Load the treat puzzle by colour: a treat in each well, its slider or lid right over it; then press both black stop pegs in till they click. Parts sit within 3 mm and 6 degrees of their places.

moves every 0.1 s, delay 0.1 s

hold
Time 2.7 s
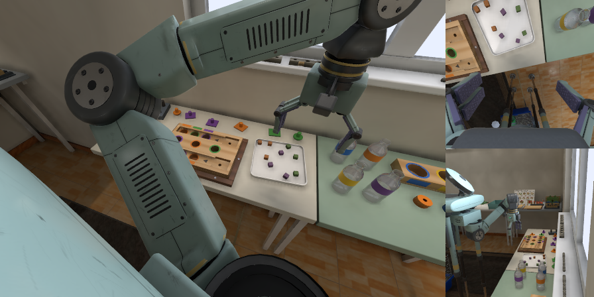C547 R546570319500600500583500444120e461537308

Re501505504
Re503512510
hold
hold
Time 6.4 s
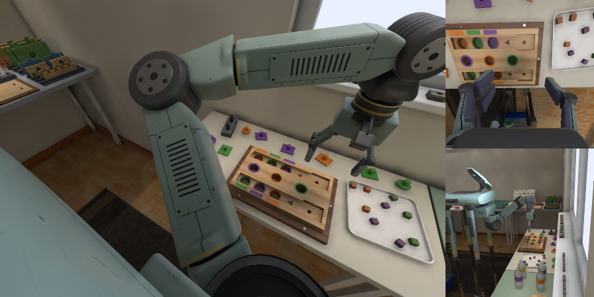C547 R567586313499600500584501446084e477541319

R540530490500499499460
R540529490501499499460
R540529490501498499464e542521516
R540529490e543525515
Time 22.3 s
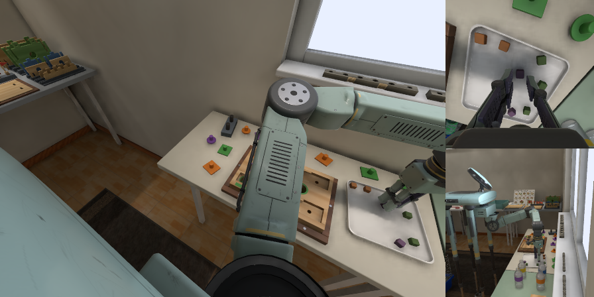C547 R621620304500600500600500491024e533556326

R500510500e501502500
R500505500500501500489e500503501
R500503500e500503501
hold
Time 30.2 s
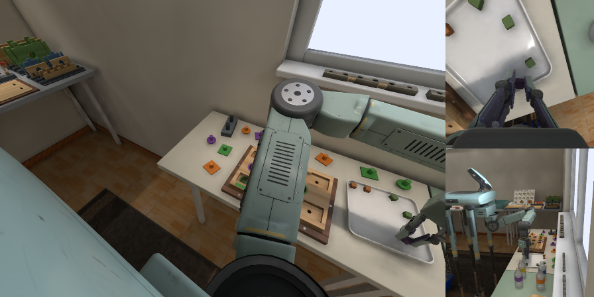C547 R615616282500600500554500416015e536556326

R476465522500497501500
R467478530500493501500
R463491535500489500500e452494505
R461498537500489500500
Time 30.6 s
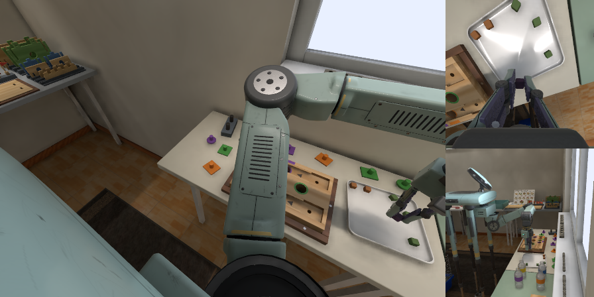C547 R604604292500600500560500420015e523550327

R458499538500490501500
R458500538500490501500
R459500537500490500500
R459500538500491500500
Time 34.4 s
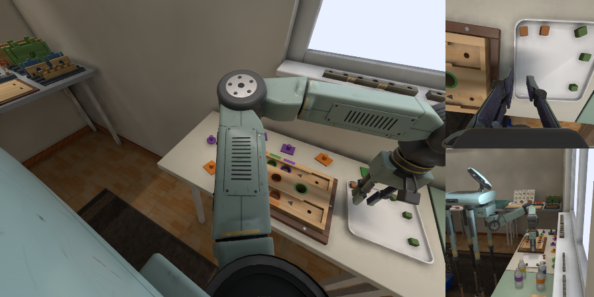C547 R598613303499600500592501460024e510553329

R540500468500497500500
R540500468500497500500
R538505470500497499500e542498488
R535510472e538501488
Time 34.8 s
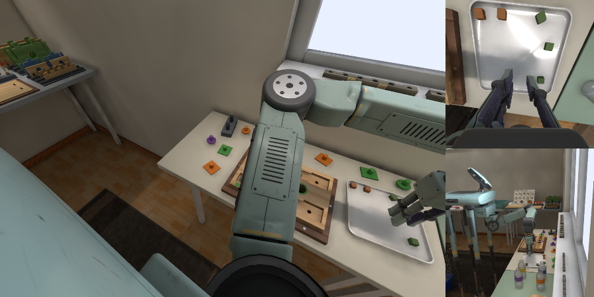C547 R615613289499600500594501465024e531551326

R522516482500499499500
R510519492
R502513499
hold
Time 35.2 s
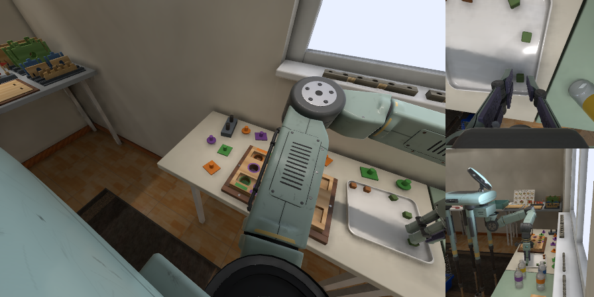C547 R624620282500600500594500466024e543553322

hold
hold
R501507501
R501513501
R501511501
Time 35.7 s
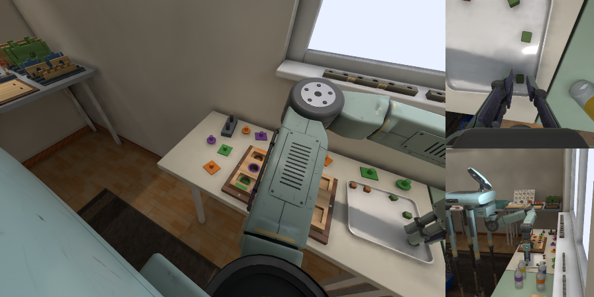C547 R624621282500600500594500466024e543554322

R500505500500500500489
R499502499
R500502500
R500501500
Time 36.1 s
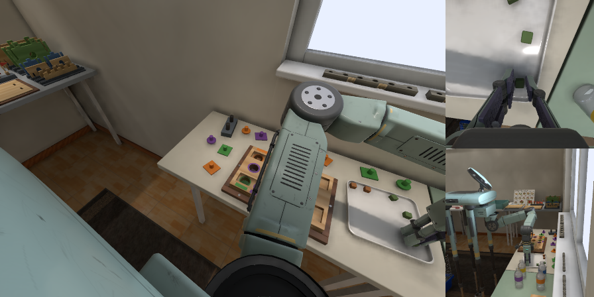C547 R624624282500600500594500466018e543556323

R500501500
hold
R500501500500500500497
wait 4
R500495500
R500487500
R498475501
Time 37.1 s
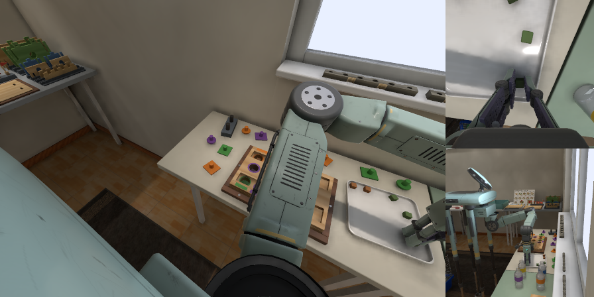C547 R624624282500600500594500466015e543555323

R494467503
R484463507
R473466511e473498509
R462476516500502501500e463507514
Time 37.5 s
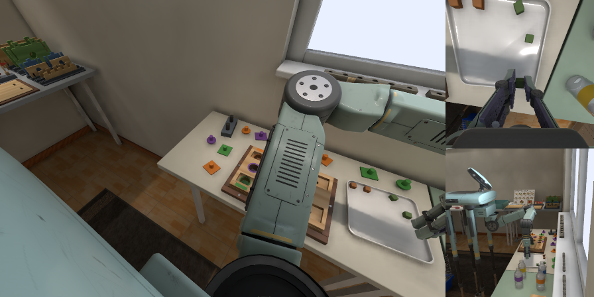C547 R622613283500600500594500466015e538549322

R455489520500503501500
R451497521500503501500
R450500520499503501500
R451501520499503501500
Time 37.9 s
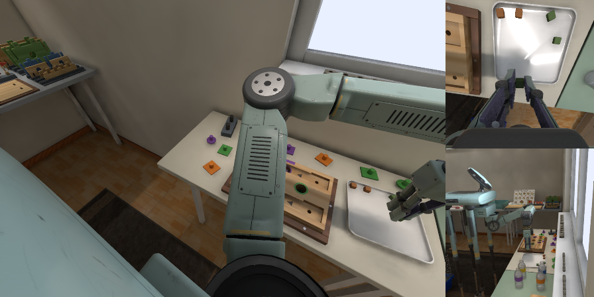C547 R602603292500600501593500463015e520551328

R450501521500502500500e443501498
R450500521500502500500e441500494
R450500520500502501500e444505492
R450501520500502501500
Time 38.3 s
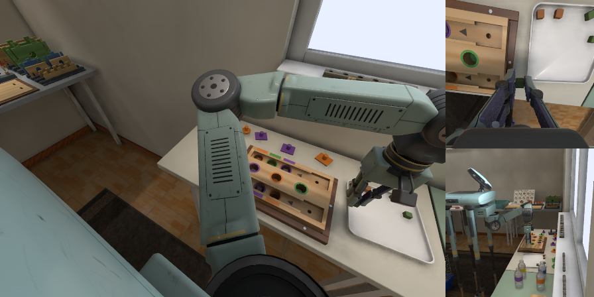C547 R581603301501600500592499460015e495553329

R450501520500503501500
R451500520e449511482
R451500521500502501500e448505476
R451501521500502501500e450498470
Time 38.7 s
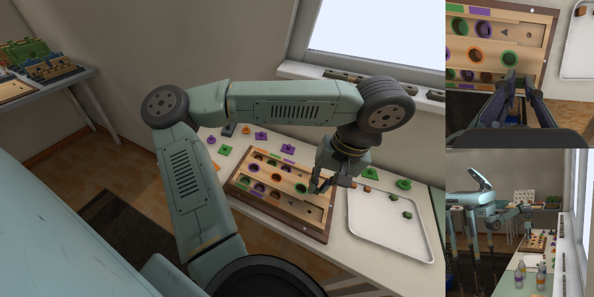C547 R559603310501600500590500457015e471558323

R450500521500503501500e452495465
R451500520e457500465
R451501520500502501500e460497462
R452506520500502501500e465501464
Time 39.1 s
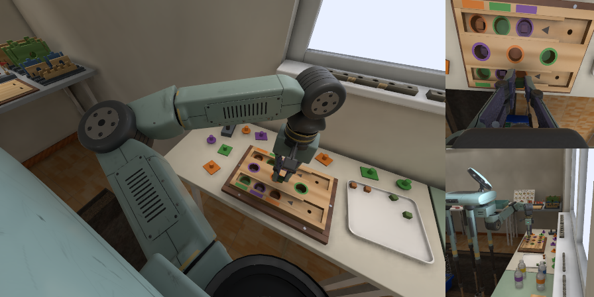C547 R538603320500600500589500454015e450558309

R456511519500502501500e471512471
R470522513e480519482
R483529507501501500500e488519489
R494525503
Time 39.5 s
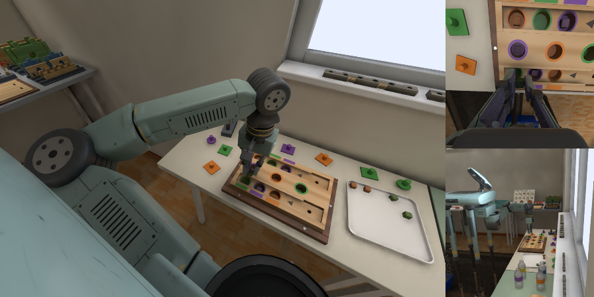C547 R520609327500600500587500451015e437563296

R498518501
R500509500
hold
hold
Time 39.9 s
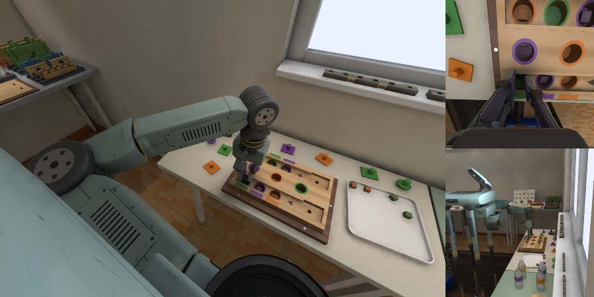C547 R518617328500600501587500451015e435567295

R501500500500500500509
hold
R500500500
hold
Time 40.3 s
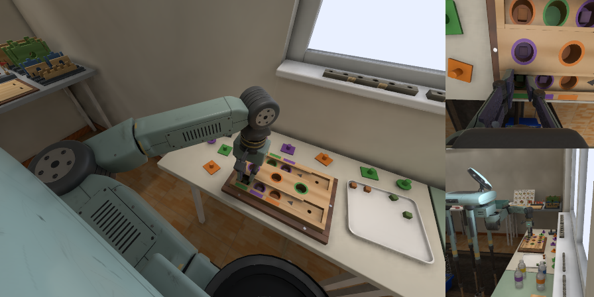C547 R519617328500600501587500451024e435567295

hold
hold
R502492500
R506486498
R523488494500500500497
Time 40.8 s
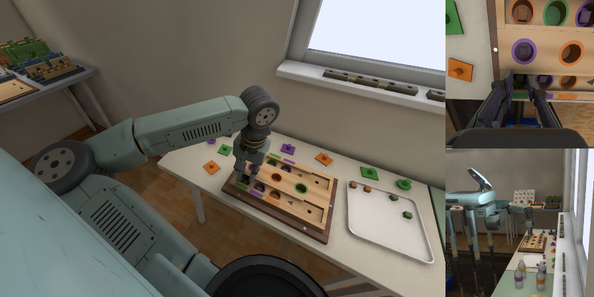C547 R519616328500600501587500451024e435566295

R540494490500500501497
R550498487499500501497
R551500487
R551500487500499499500
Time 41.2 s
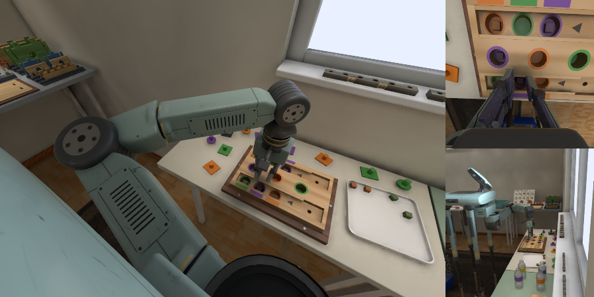C547 R534612324499600500587501451021e446561307

R552500487
R553500486
R552500486e550488524
R551500487e551489520
